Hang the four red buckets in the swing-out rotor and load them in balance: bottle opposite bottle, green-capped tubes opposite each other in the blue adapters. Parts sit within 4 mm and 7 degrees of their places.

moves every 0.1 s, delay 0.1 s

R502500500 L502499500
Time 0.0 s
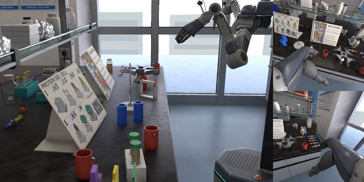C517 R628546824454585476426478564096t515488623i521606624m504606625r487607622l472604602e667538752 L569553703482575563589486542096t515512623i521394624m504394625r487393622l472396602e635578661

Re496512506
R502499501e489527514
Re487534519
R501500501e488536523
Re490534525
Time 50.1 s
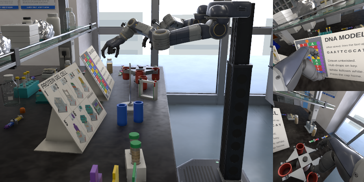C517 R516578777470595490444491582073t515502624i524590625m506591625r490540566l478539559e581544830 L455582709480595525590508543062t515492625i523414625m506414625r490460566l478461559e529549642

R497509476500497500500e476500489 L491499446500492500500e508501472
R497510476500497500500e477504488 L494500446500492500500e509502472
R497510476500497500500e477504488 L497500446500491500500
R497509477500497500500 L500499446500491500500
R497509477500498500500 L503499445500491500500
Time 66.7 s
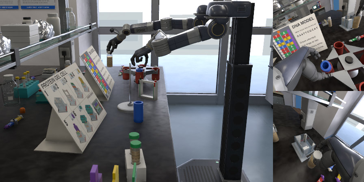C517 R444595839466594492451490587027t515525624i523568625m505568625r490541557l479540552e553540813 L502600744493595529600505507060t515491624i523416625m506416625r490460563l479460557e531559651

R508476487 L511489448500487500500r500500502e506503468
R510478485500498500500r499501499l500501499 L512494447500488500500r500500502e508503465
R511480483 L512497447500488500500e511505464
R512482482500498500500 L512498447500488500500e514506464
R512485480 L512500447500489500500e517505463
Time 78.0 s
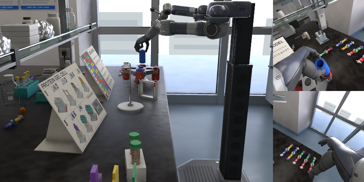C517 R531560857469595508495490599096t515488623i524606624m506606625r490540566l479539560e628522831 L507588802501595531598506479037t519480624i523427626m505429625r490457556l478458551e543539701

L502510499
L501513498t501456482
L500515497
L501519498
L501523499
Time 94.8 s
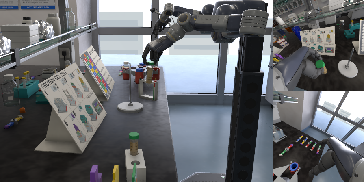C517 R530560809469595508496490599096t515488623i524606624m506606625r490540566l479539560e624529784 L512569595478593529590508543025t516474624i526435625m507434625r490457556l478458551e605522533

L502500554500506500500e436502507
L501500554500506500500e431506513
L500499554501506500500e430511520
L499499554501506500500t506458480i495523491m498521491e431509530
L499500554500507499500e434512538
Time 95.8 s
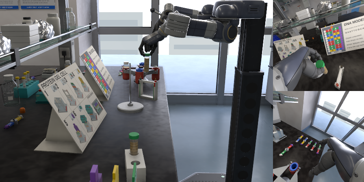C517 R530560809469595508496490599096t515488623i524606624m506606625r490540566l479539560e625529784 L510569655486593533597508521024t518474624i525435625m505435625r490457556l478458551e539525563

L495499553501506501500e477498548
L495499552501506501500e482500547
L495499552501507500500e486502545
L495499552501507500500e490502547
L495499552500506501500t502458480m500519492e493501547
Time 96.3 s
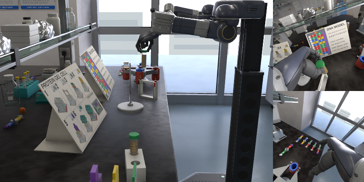C517 R530560809469595508496490599096t515488623i524606624m506606625r490540566l479539560e625529784 L507569686490593534599507508024t518474624i525435625m505435625r490457556l478458551e526525590

L495499552500506501500e496502546
L495498552501507500500e499504544
L495499552501507500500e502504544
L495500552501506501500e505505545
L495501552501506501500e508506545
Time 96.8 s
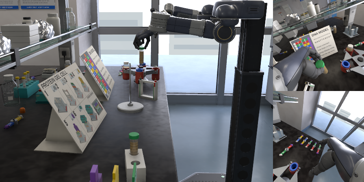C517 R530560809469595508496490599096t515488623i524606624m506606625r490540566l479539560e625529784 L504569716494594535600508496024t517474624i525435625m505435625r490457556l478458551e525526615

L494503551501507500500e510508543
L494505550501507500500e513510543
L495508547501507501500e516512541
L496512541501507501500e517512536
L496513527501505501500
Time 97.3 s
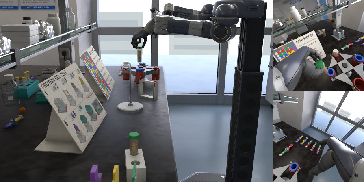C517 R530560809469595508496490599096t515488623i524606624m506606625r490540566l479539560e625529784 L501573744499594535598507483024t517474624i525435625m505435625r490457556l478458551e531530640

L498513513501503501500
L499508503t502458480m500520490
hold
hold
hold
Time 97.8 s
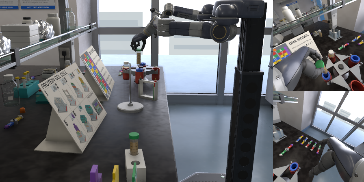C517 R530560809469595508496490599096t515488623i524606624m506606625r490540566l479539560e625529784 L500577750500593536598508479024t516474624i525436625m504435625r490457556l478458551e535534647

hold
hold
L501499497
hold
hold
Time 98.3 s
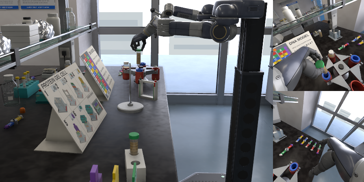C517 R530560809469595508496490599096t515488623i524606624m506606625r490540566l479539560e625529784 L500577750500593536598508480024t516474624i525436625m504435625r490457556l478458551e535534647

hold
hold
L504504500496500499500
L506508500492500498500
L505510500
L502511499
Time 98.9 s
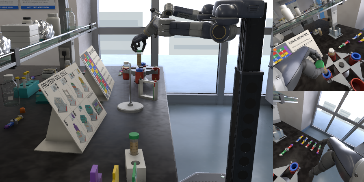C517 R530560809469595508496490599096t515488623i524606624m506606625r490540566l479539560e625529784 L501579750501595530598505479024t516474624i525436625m504435625r490457556l478458551e537534650

L501514499500500500500
L501518498t503458480i495523490m501521490
L501523498
L501525499
L501525499e503510504
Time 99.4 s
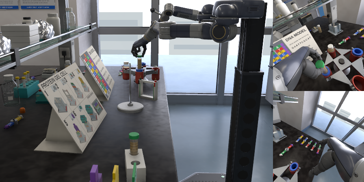C517 R530560809469595508496490599096t515488623i524606624m506606625r490540566l479539560e625529784 L501589750502596529598505479024t515474624i525436625m505434625r490457556l478458551e537539650

L501523498m500520491
L501517498
L501512498t502467488i496518494m500516494
L501507499t501488497i498506498m499506498
L501502499t501501500i500499500m499500500
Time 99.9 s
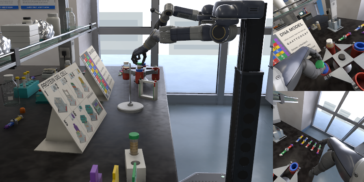C517 R530560809469595508496490599096t515488623i524606624m506606625r490540566l479539560e625529784 L501601750502596529598505479025t513474624i525436625m507433626r490457556l478458551e538544651

L502500499t502502500i500498500m499499500
Lt501503500i500497500m499498500
L502498499t501503500i500496500m499496500
L501496498t500508500i500489500m500489499r500502504l500501504
Lt500506500i499491500m500492499l500501503
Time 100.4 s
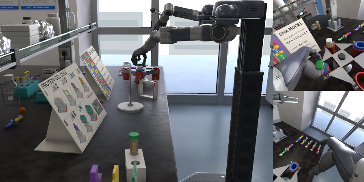C517 R530560809469595508496490599096t515488623i524606624m506606625r490540566l479539560e625529784 L501602750502596529598505479032t515479624i525432625m506431626r490457556l478458551e539545651

Lt500503500m501496500r500502507l501502506
Ll500501503
Li499500500
Lr500500502l500500502
Lr500500502e502506502
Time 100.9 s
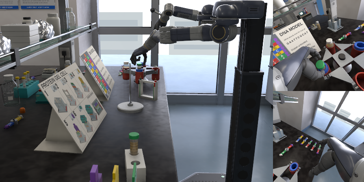C517 R530560809469595508496490599096t515488623i524606624m506606625r490540566l479539560e625529784 L501601750502596529598505479045t515484624i524423625m506423626r490459563l478460556e538544651

Lr500500502e502509502
Lr500500502l501500502e503513502
Le503512502
hold
hold
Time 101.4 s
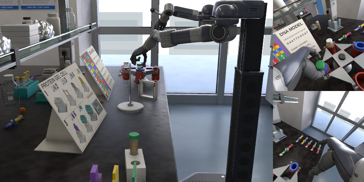C517 R530560809469595508496490599096t515488623i524606624m506606625r490540566l479539560e625529784 L501601750502596529598505479045t515484624i524423625m506423626r490459566l479461559e539549651

hold
L502491494
L503485486500499500500t500503500i500497500m500497500
L504487471500497500500
L506492456500495500500t500502500
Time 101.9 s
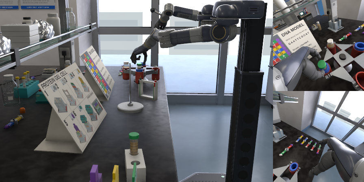C517 R530560809469595508496490599096t515488623i524606624m506606625r490540566l479539560e625529784 L501598748501596529598505480046t515484624i524423625m507423626r490459566l479461560e537548648

L506496447501495500500
L507498444501495500500e483506452
L507500444500495500500e487503453
L507501444499495499500e491504453
L508501445499495499500e495507454
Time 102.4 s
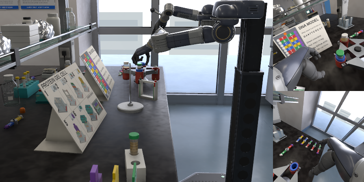C517 R530560809469595508496490599096t515488623i524606624m506606625r490540566l479539560e625529784 L504595720497595531599506489050t515486624i524421625m507421626r490459566l479461560e527551623

L507501444500495500500e499507455
L507501444500495500500e502506453
L507501444500495499500e505504452
L507501444500495499500e509504452
L507501444499496500500e513503451
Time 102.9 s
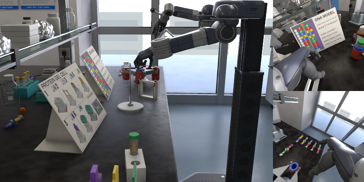C517 R530560809469595508496490599096t515488623i524606624m506606625r490540566l479539560e625529784 L507596690495595531600506499050t515486624i524421625m507421626r490459566l479461560e527554596

L507501444499496500500e517502450
L507501444500495500500e522501450
L507501444500495500500e528502450
L507500444500495499500e533499450
L506500445500495499500e538496451
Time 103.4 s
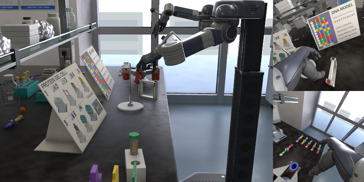C517 R530560809469595508496490599096t515488623i524606624m506606625r490540566l479539560e625529784 L510596660491595531599507508050t515486624i524421625m507421626r490459566l479461560e538556567

L505500445500495500500e545494453
L505500445500495500500e552493456
L504500445500495500500e558491459
L502501444500495500500e561488467
L501501444500495500500e563485473
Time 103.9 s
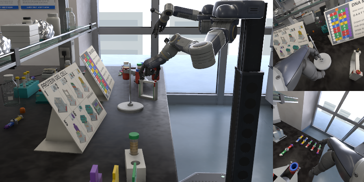C517 R530560809469595508496490599096t515488623i524606624m506606625r490540566l479539560e625529784 L513596629489595530598506518050t515486624i524421625m507421626r490459566l479461560e565552542

L500500445500495500500e562483479
L499500445500495500500e557480487
L497500445500495501500e552480493
L496500445500495501500e544480498
L496500445500495500500e535479501
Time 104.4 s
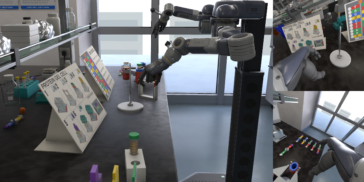C517 R530560809469595508496490599096t515488623i524606624m506606625r490540566l479539560e625529784 L512596599485594529596507527050t515486624i524421625m507421626r490459566l479461560e598543532

L495500445500495500500e528478503
L494500445501495501500e520478504
L493500446501495501500
L493500446500495500500
L493500446500495500500
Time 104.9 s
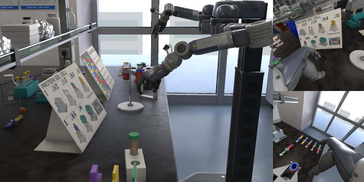C517 R530560809469595508496490599096t515488623i524606624m506606625r490540566l479539560e624530784 L508597568482594529593507536050t515486624i524421625m507421626r490459566l479461560e612531533

L493500446500495501500e502494501
L493500446500495501500e500501500
L493500446500495500500
L493500446500495500500
L493499446500495501500e495520498
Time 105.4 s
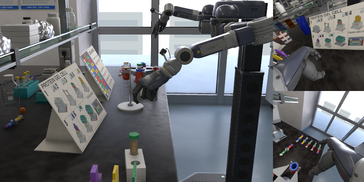C517 R530560809469595508496490599096t515488623i524606624m506606625r490540566l479539560e624530784 L503597538479594527589507545050t515486624i524421625m507421626r490459566l479461560e613530533

L493500447500495501500e491517498
L493500447499495500500e486517498
L493501446499495500500e481517498
L493501446500494501500e479514499
L493502447500494501500
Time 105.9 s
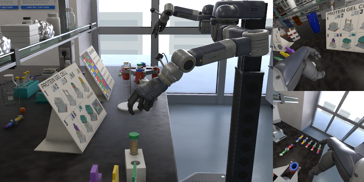C517 R530560809469595508496490599096t515488623i524606624m506606625r490540566l479539560e624529784 L499597508476594526585507553050t515486624i524421625m507421626r490459566l479461560e607541532

L494503450499495500500
L494504455499495500500
L496506467499496501500
L498507480499497501500
L501504490
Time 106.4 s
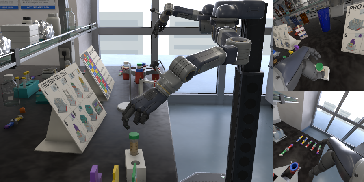C517 R530560809469595508496490599096t515488623i524606624m506606625r490540566l479539560e625529784 L495600483473593524580508560050t515486624i524421625m507421626r490459566l479461560e591548533

hold
L501499500500499500500
hold
hold
hold
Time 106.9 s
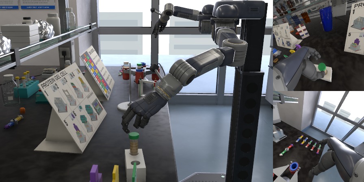C517 R530560809469595508496490599096t515488623i524606624m506606625r490540566l479539560e625529784 L494601480472593523578508562050t515486624i524421625m507421626r490459566l479461560e588549534

hold
L502499501
L502499502
hold
hold
hold
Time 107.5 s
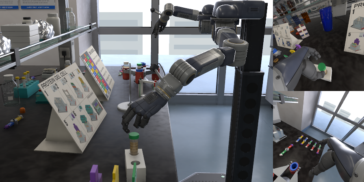C517 R530560809469595508496490599096t515488623i524606624m506606625r490540566l479539560e625529784 L495601481473593523578508562050t515486624i524421625m507421626r490459566l479461560e589549534

L501504500t500494500i500505500m500506499
L501509500
L501513501i500505500m500505500e497504501
L501514501t500496500i500505500m500504500
L501511500t500496500i500505500m500504500
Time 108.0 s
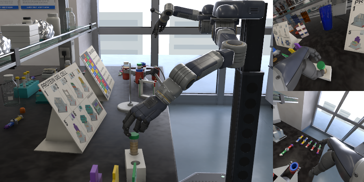C517 R530560809469595508496490599096t515488623i524606624m506606625r490540566l479539560e625529784 L494606481473593523578508561039t515480624i524426625m506426625r490459566l479461560e588550534

L501507500i500505500m500505500
Lt500496500i500505500m500505500
L501500501t500496500i500505500m500505500
Lt500501500i500502500m500505500
Lt501491498i499503499m500503499
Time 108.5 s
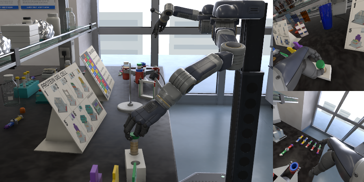C517 R530560809469595508496490599096t515488623i524606624m506606625r490540566l479539560e625529784 L494609481472593523578508562030t515477625i524432626m507433625r490459566l479461560e587552534

Lt502473492i498511497m499510496r500500497l500500498
Lt505458483i498518494m499517492
L501498500t505458480i498521492m499520490r500500497l501500497
L501495500t505458481i497523492m499522490r500500497
L501486501r500500497l501499498
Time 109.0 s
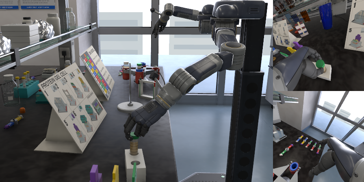C517 R530560809469595508496490599096t515488623i524606624m506606625r490540566l479539560e625529784 L495609481473593523578508562026t515474624i525433625m506433625r490459563l479461557e587552534

L501477501r500500497l500500498
L502470500t505458480r500500497l500500498
L501466501500501500500
L501460504500504500500t504464485i498519494m500517493r500499497l500499498e502478497
L503455509500508500500t502469489i498517495m500514494l500499498e503476497
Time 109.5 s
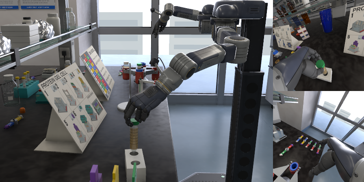C517 R530560809469595508496490599096t515488623i524606624m506606625r490540566l479539560e625529784 L494594481473593523579508560025t515474624i523433625m505434625r490459559l479460554e590546533

L505455519500510500500r500499498l500499498e511479498
L507458530500511500500t503467487i498518494m500516493r499499498l500499498e519480498
L510465540500511500500e525483499
L511474547501511500500t503463484i498520493m500518492r499499499l500499499e529487501
L512484551501510500500t504459482i498522492m499520491e529490502
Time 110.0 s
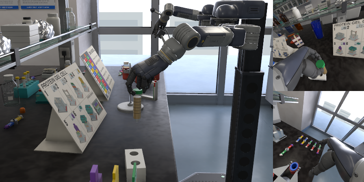C517 R530560809469595508496490599096t515488623i524606624m506606625r490540566l479539560e625529784 L498573496478594527589508544026t515475624i523433625m506434625r490458556l478459551e598534532

L512489552500509500500t504457480i497523491m499521490r500499500e528491503
L512495553501509500500e523494503
L511496554501509500500
L512499554501508500500
L512499553501508500500e517496504
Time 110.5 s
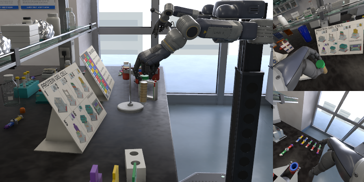C517 R530560809469595508496490599096t515488623i524606624m506606625r490540566l479539560e625529784 L504569526483594531596508528025t514474624i524433625m505435625r490457556l478458551e613529533

L512499553501508500500e514493504
L511500554501508500500e512492504
L509500554500508500500
L508499554500508500500
L506499553501509500500e497492500
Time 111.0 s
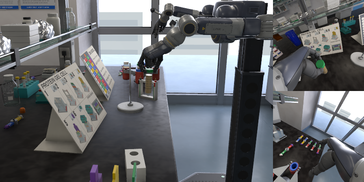C517 R530560809469595508496490599096t515488623i524606624m506606625r490540566l479539560e624530784 L510569556488594533599508514025t514474624i524433625m505435625r490457556l478458551e620526536

L505500554501509500500e492490499
L504500554500509500500t506460482i497521492m500518491e486487499
L502499554500509500500t505468488i497518494m501514494r500499499e480488498
L500499554501509500500t504469488i497517494e474500495
L499499554501509501500e468500496
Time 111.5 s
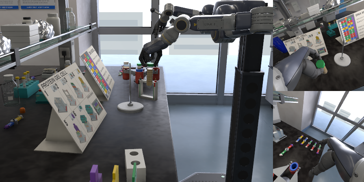C517 R530560809469595508496490599096t515488623i524606624m506606625r490540566l479539560e624529784 L511569586494594534600507497025t515475624i524433625m505435625r490457556l478458551e614519535

L497499554501509500500e461501496
L496499554500510500500e454502498
L494500554500510501500e450501502
L493500554500509501500e445506506
L493499553500509500500e443507511
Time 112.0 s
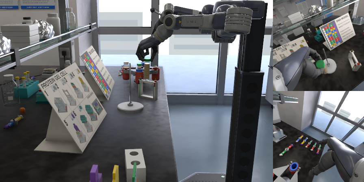C517 R530560809469595508496490599096t515488623i524606624m506606625r490540566l479539560e624529784 L509569617500594535597508479026t515475624i523433625m506435625r490456555l478458551e591520534

L493498553501510500500e443514515
L493499553501510500500t503466487i498518494e444510522
L493500553500509500500t503468489i498517495m500513495
L493501553500509501500t503466487i498518494m500514494
L493501553500510501500t504463485i497520493m499517493e454501536
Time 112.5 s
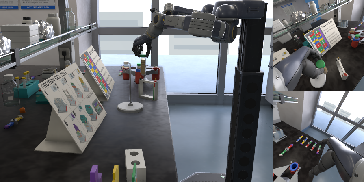C517 R530560809469595508496490599096t515488623i524606624m506606625r490540566l479539560e625529784 L504569647507594534592507461026t515475624i524433625m506434625r490456555l478458551e559524544

L493502549501510500500t505459481i496522491m499519491e461502535
L494504543501509500500t506457480i495523491m499520491e468505533
L496506531500507501500e478506524
L498507519500504501500e486506517
L500504508501502501500e494504507
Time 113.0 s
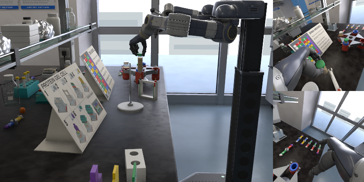C517 R530560809469595508496490599096t515488623i524606624m506606625r490540566l479539560e625529784 L501572670513594533584507446025t514474624i523433625m505435625r490456555l478458551e539525562

Lt504464485i498520493m501515493
Lt503469489i499517495m501513495
hold
Lt503468488
hold
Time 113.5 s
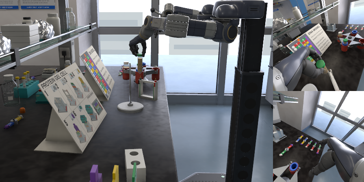C517 R530560809469595508496490599096t515488623i524606624m506606625r490540566l479539560e625529784 L501573671512594533584508446026t515475624i524433626m506435625r490456555l478458551e538526564

hold
L501499498
hold
hold
hold
B500497500
